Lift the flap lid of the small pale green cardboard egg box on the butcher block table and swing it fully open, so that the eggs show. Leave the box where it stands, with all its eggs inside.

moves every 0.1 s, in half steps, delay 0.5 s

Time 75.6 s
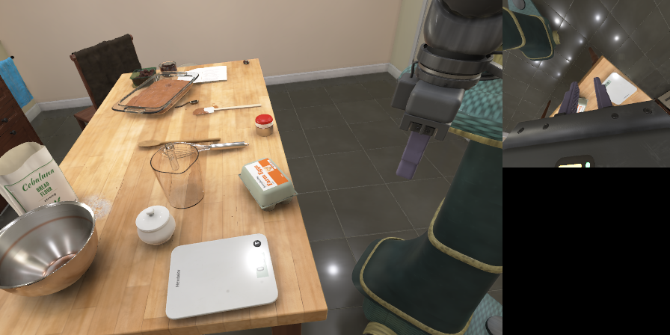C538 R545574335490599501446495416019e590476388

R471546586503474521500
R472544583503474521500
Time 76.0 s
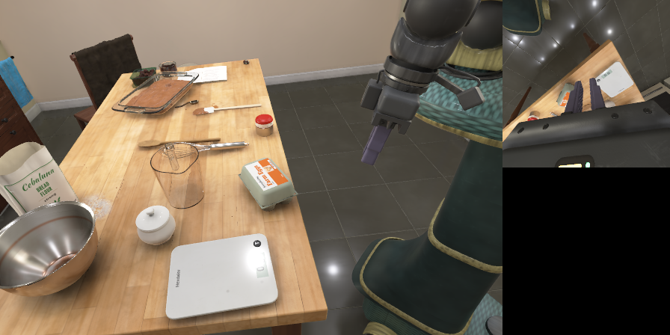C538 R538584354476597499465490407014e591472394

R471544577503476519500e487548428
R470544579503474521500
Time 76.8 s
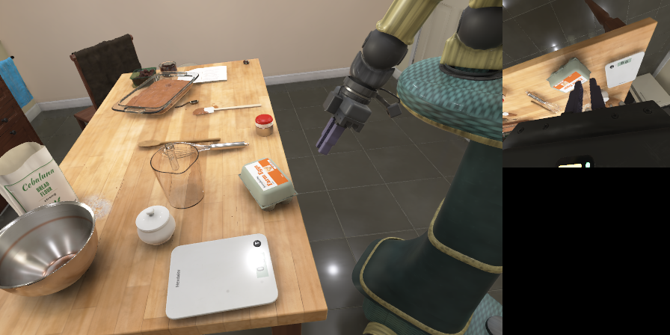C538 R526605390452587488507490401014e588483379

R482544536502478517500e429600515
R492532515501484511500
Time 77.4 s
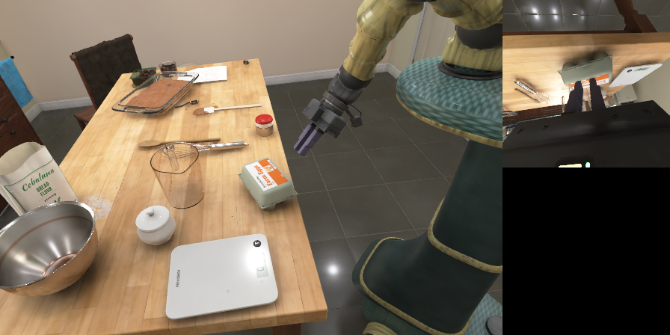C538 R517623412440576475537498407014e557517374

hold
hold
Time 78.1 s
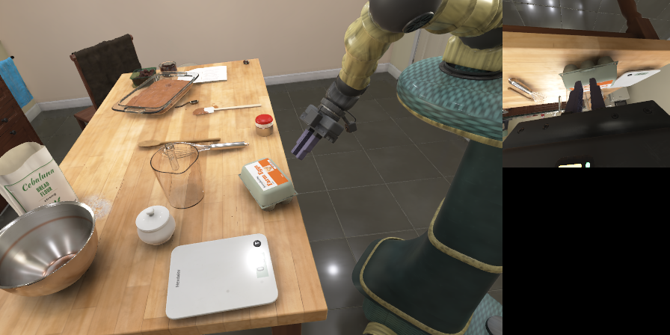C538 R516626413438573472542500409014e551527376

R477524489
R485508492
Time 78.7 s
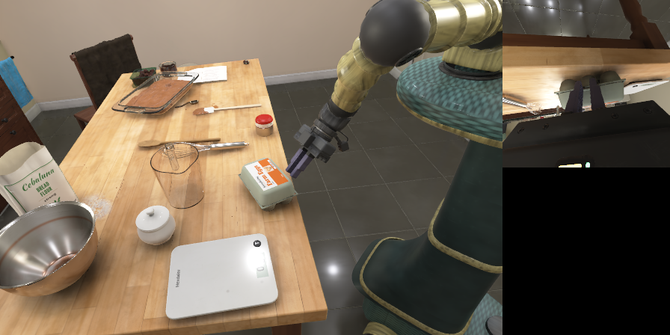C538 R511640410438573472542500409014e548539374

R495456494505500487500e521434501
R487446491505500484500e527420505
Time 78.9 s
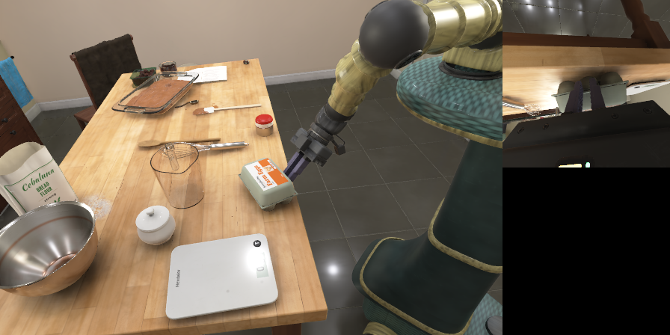C538 R509641409438573472541500409014e548540374

R479442488507500483500e530410512
R471442485508500480500e530410521
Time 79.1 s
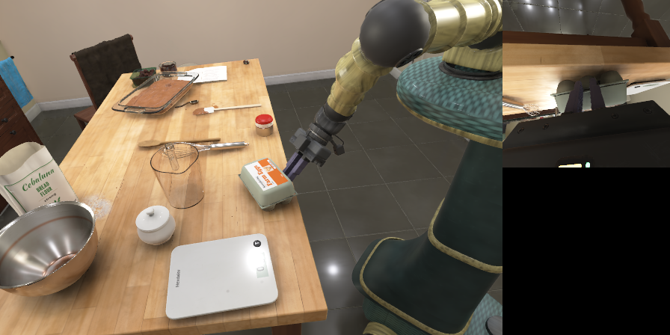C538 R508641409438573472542500409014e549539374

R465446484507500479500
R459454480508500480500
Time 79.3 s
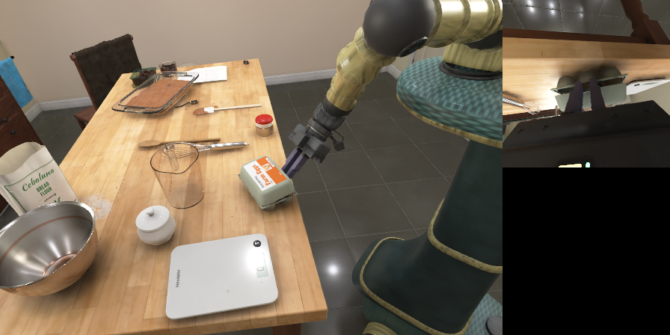C538 R508638409440575473542500409014e550533374

R453460476508500480500
R447470475508500480500e501472529
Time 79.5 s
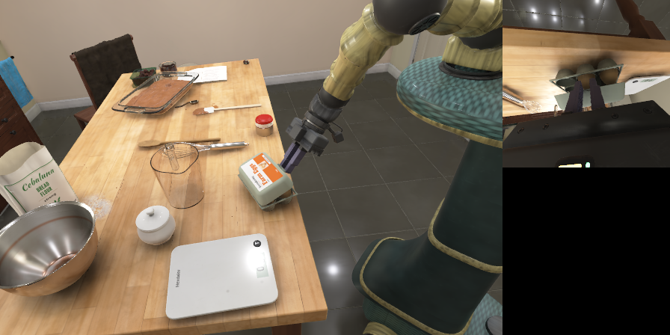C538 R507631408445580474542500409014e553525374

R442476473508500480500e495502507
R442488473510500480500e487530486
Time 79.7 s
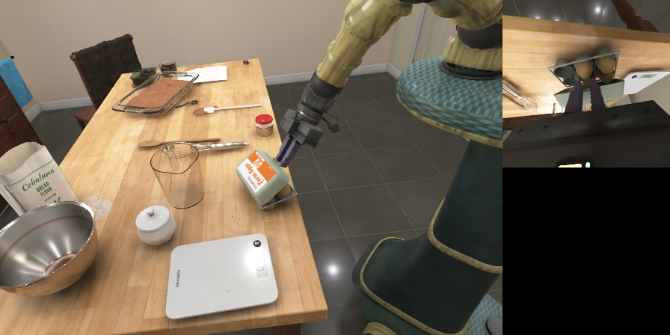C538 R505626407449583476542500409014e556515376

R439498472510500480500e480552477
R440510474510500480500e471570477
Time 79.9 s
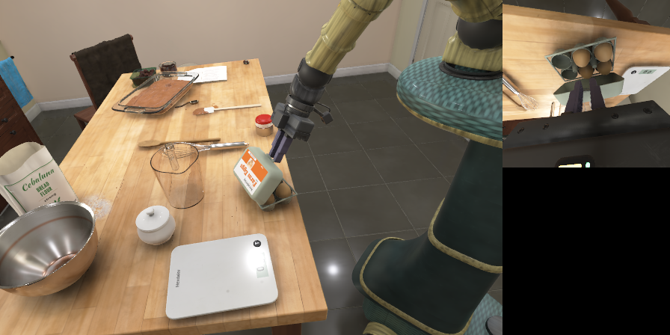C538 R499620404457588480542500409014e558507380

R443520475510500480500e464582482
R447530477508502480500
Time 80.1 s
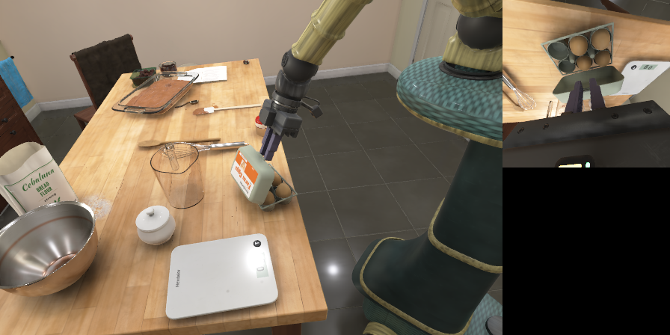C538 R493616402463591483542500409014e558503384

R452536479508502480500
R463538483507500483500
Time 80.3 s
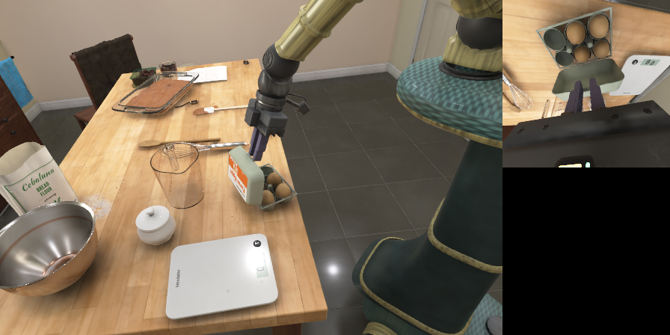C538 R486613399469594486542500409014e557506383

R473532486505500487500
R485520492503500492500
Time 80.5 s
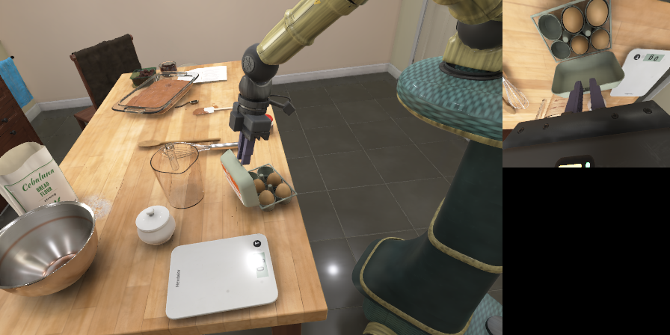C538 R479613395476596489542500409014e554513380

R492512497502500495500
R496506497
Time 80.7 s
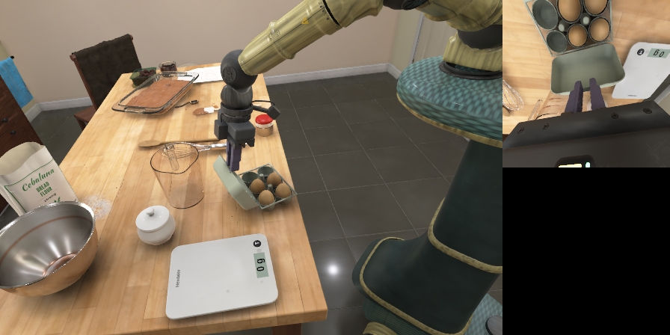C538 R474615393481598492542501409014e550522379

hold
hold
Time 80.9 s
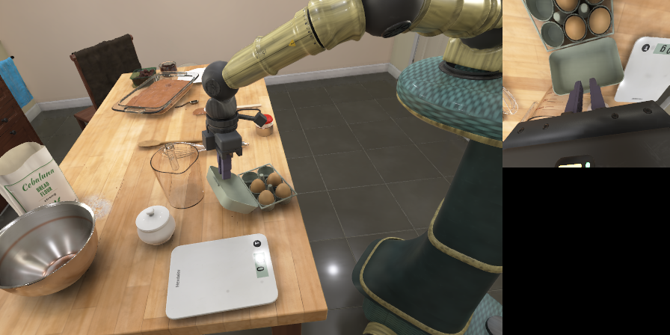C538 R468620391489599496541500409014e546531381

hold
R503488501500500500540
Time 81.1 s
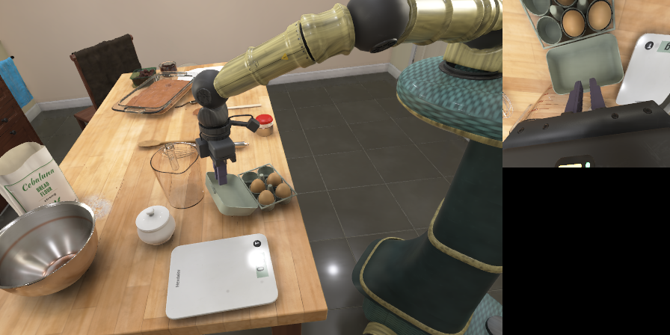C538 R466623390493600497541500409014e543536382

R508472503500500500540
R517448507500500500540
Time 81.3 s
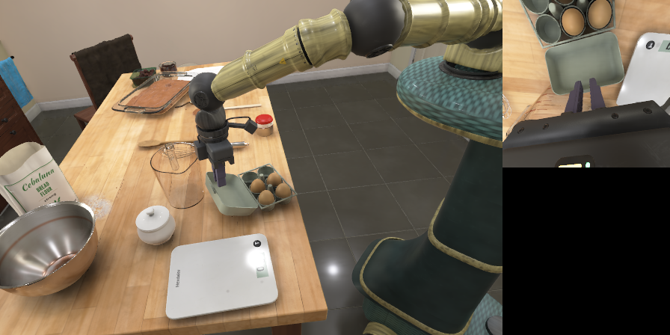C538 R466623389494600497541500409014e542538383

R528428511500500500533
R537420515
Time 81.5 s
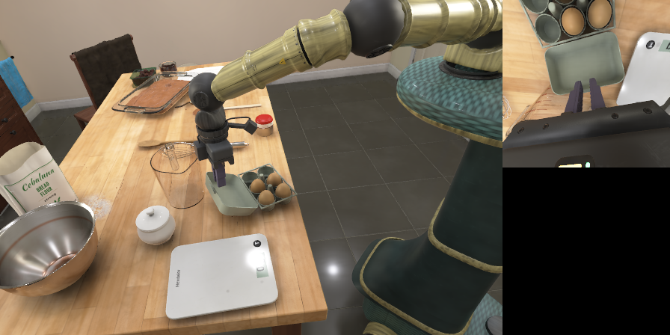C538 R466623389494600497541500409014e542538383

R539426516
R531448514500500500500
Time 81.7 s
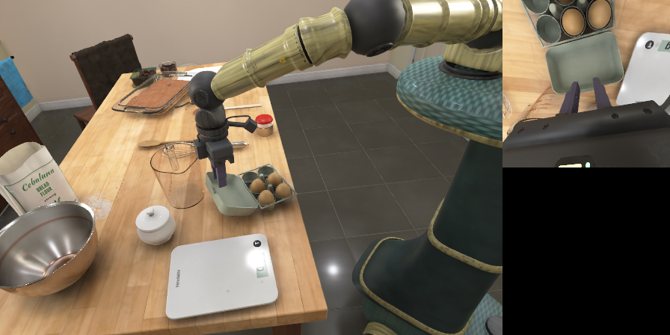C538 R466622389494600497541500409037e543537383

R519470511
R509488505
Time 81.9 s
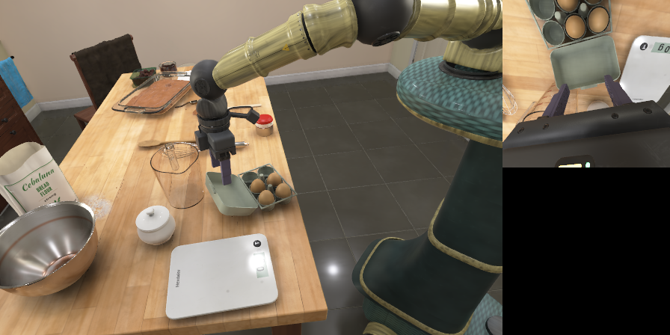C538 R468615391494600497541500409076e544533382

R503496501
hold
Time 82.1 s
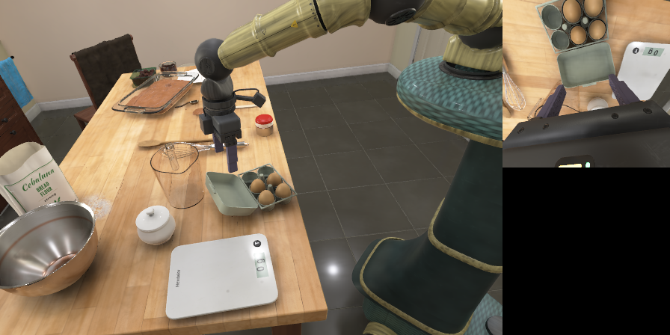C538 R471609392494600497541500409080e548525380

hold
hold
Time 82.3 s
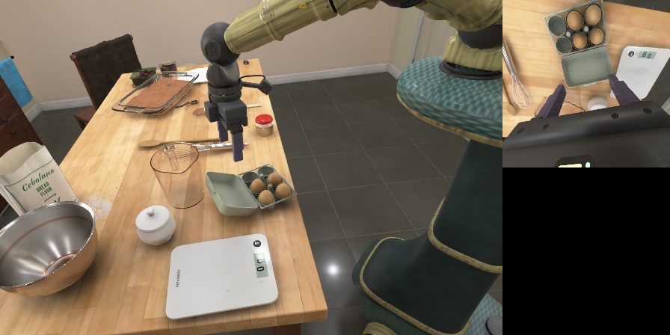C538 R475602394493600497541500409080e551519380

hold
hold
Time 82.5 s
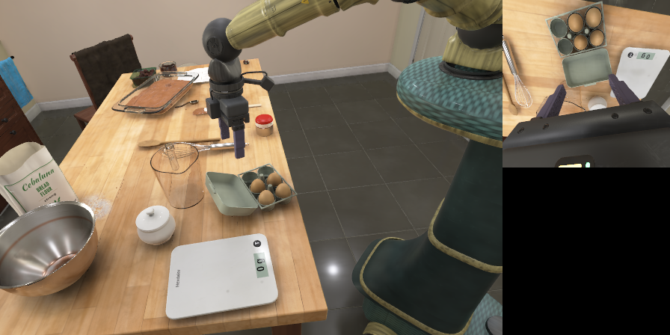C538 R476601394493600497541500409080e552517379

hold
hold
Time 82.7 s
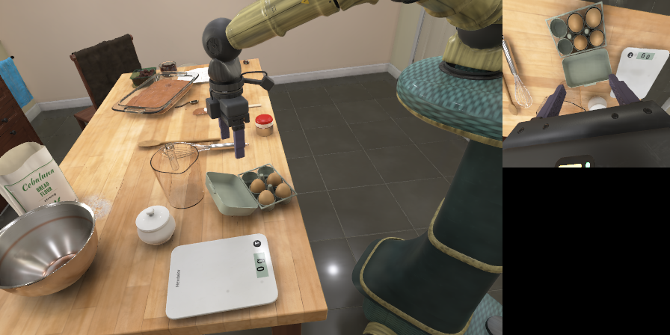C538 R476601394494600497541500409080e552517379

hold
hold
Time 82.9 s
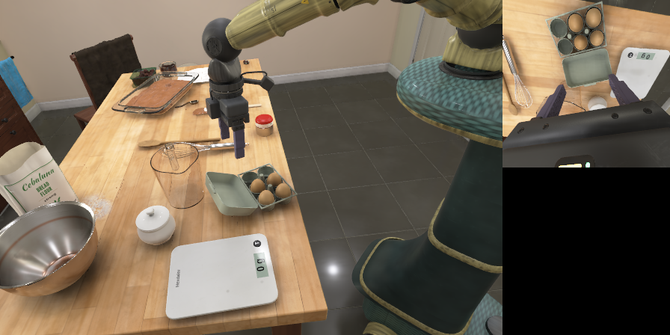C538 R476601394494600497541500409080e552517379

hold
hold
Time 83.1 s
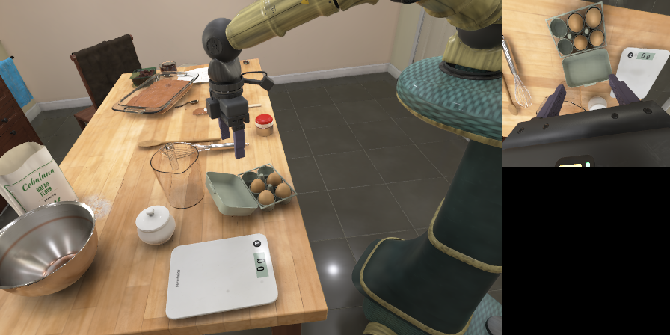C538 R476601394494600497541500409080e552517379

done
